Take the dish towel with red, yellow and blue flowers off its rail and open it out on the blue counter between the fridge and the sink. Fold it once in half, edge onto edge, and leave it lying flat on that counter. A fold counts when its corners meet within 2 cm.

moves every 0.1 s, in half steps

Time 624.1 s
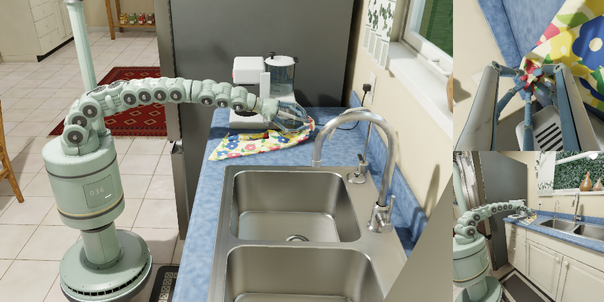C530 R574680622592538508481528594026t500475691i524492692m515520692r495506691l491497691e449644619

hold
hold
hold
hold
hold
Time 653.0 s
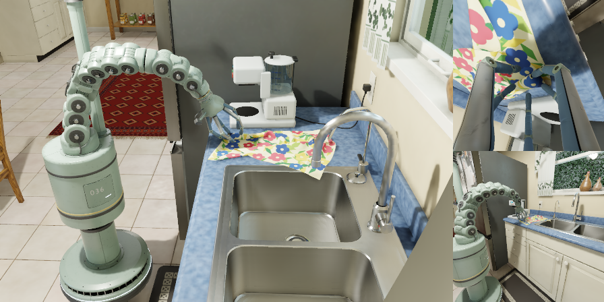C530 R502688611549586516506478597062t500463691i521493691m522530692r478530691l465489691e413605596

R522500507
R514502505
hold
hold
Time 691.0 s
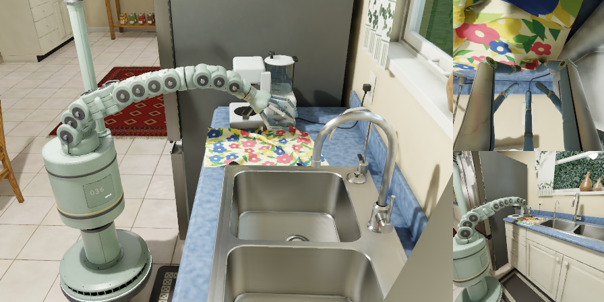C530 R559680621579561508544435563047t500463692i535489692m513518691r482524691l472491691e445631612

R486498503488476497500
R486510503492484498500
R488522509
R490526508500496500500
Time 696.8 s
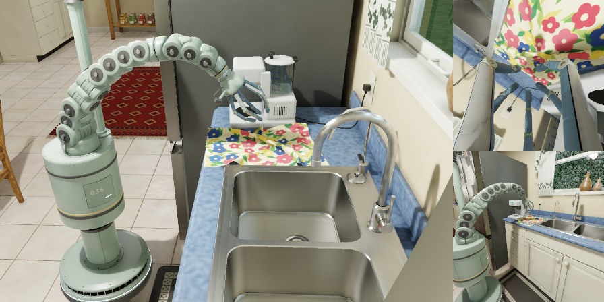C530 R526660598566575500515487598047t500463692i535489692m513519691r482524691l472491691e423601605

R437484471469464517500
R441486473469464517500
R443488473469464517500
R449492476471468515500
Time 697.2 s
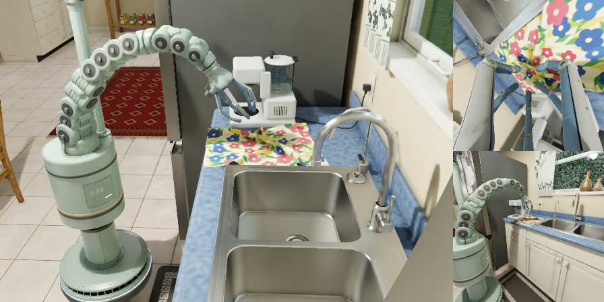C530 R513657592558582498490510599047t500463692i535489692m513519691r482524691l472491691e416594604

R469498485484480509500
R488500495494492506500
hold
hold
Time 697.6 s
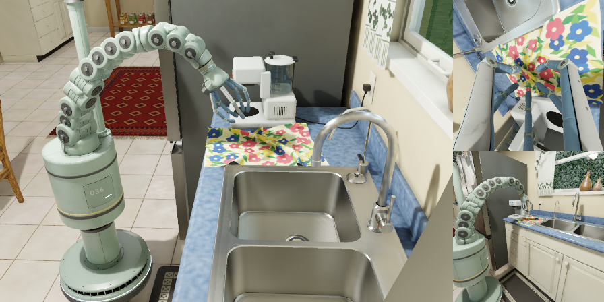C530 R508657590554584496480517596047t500463692i535489692m513518691r482524691l472491691e414593604

hold
R502498500
R500486500e500484500
R500470500e500466502
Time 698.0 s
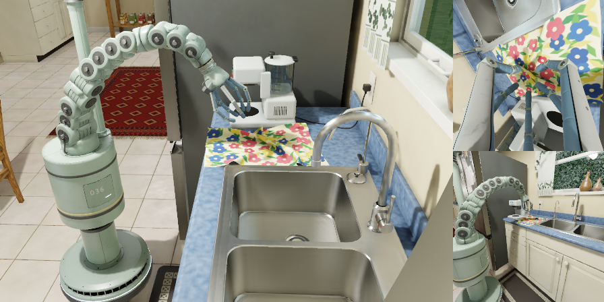C530 R509655590554584496480517597047t500463692i535489692m513519691r482524691l472491691e415592604

R500456500e498454498
R500450504e500454498
R500444498e500452498
R500450500e500452498
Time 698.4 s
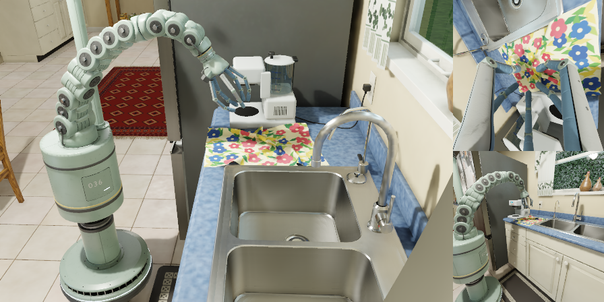C530 R508644590554584496480517597047t500463692i535489692m513518691r482524691l472491691e415582604

R500456500e500452500
R498454500e498452500
R500454500e498452500
R500462498e500454500
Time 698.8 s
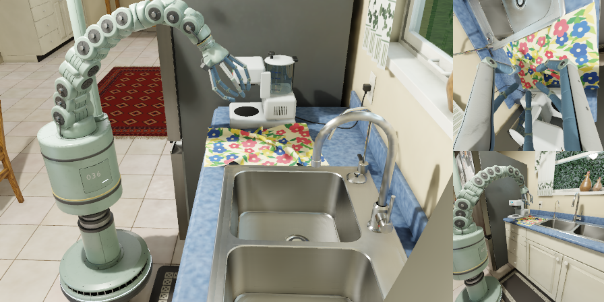C530 R508635590554584496480517597047t500463692i535489692m513518691r482524691l472491691e415572603

R500476500e500466502
hold
hold
hold
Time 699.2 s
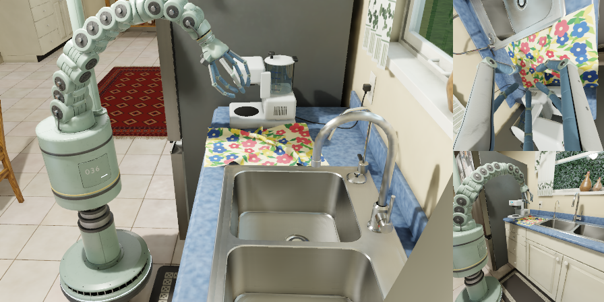C530 R508632590554584496480517597047t500463692i535489692m513518691r482524691l472491691e415568604

hold
hold
Rt500507500i509497500m505507500r495508500l491497500
Rt500509502i517495502m506508500r493509500l483495503
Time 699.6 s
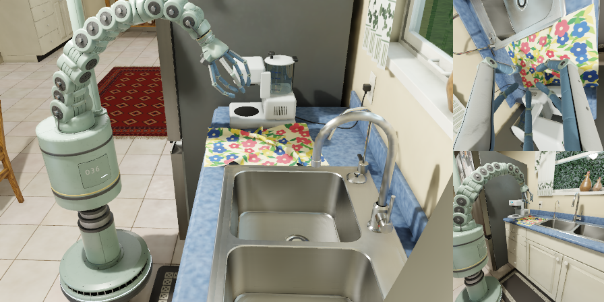C530 R508632590554584496480517597047t500464692i535489692m514519691r482524691l472491691e415568604

Rt500512500i517495501m506509500l483495502
Rt500514498i517495500m507509500l483495501
Rt500515497i517494499l483494500
Rt500514498i517494499l483494500
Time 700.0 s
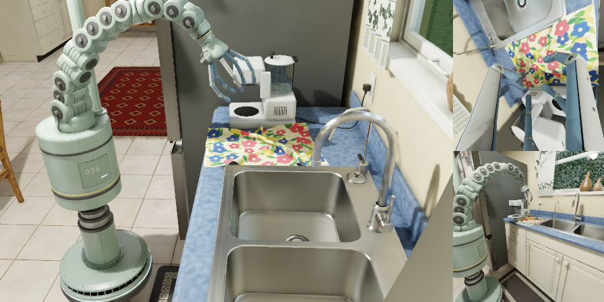C530 R508632590554584496480517597052t500484690i561480693m523532691r476533691l446483694e415568604

Rt500513498i515495499l483494499
Rt500514497i512496499l483494498
Rt500512496i509497499l485495498
Rt500507498i507498500l489496499
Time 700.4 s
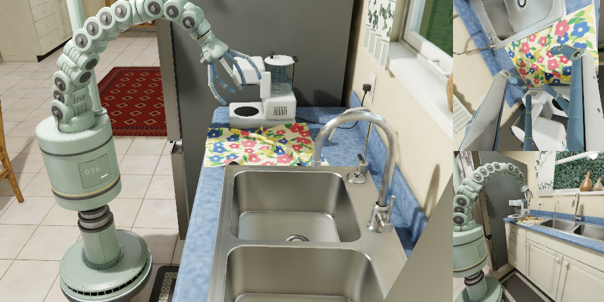C530 R508632590554584496480517597044t500502687i578475691m524533691r476533691l424475692e415568604

Ri506498500l492497499
Ri506498500l493498499
Ri506498500l494498499
R494514504508510500500i506498499l495498500
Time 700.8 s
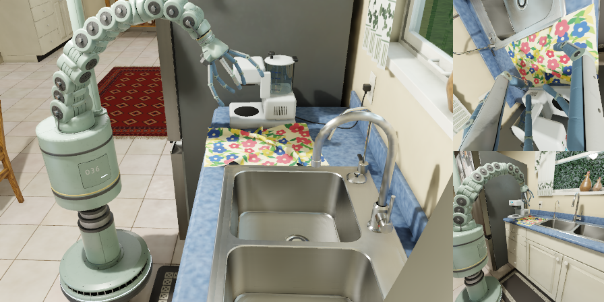C530 R508632590554584496480517597046t500505686i587472691m524533691r476533691l414472691e415568604

R482538507520530499500i506498499l495498500
R473554511528546499500i506498499l495498500
R471558511530552499500i505498499l494498499
R475560511532552502500i505498499l494498499
